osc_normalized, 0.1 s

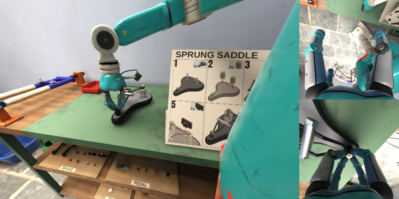R 441 -227 74, 0 1 -100, -25 97 1, 10, tips 0 -11 123, 12 0 123, 0 12 123, -12 0 123. L 420 -9 525, 0 0 -100, 0 -100 0, 126, tips 0 73 123, 73 0 123, 0 -73 123, -73 0 123. Base. Head -49 29. Camera 137 -69 277, 58 -66 -48, -75 -66 0

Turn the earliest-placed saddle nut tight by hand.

[0.002, 0.001, 0.003, 0.003, -0.001, 0.122, 0.81, 0.000, -0.010, 0.003, 0.013, 0.000, 0.004, 0.000, 0.010, 0.004, -0.013, 0.000, 0.004, 0.000, 0.000, 0.000, 0.000, 0.000, 0.000, -1.00, 0.000, 0.000, 0.000, 0.000, 0.000, 0.000, 0.000, 0.000, 0.000, 0.000, 0.000, 0.000, 0.000, 0.000, 0.000, 0.000, 0.000]
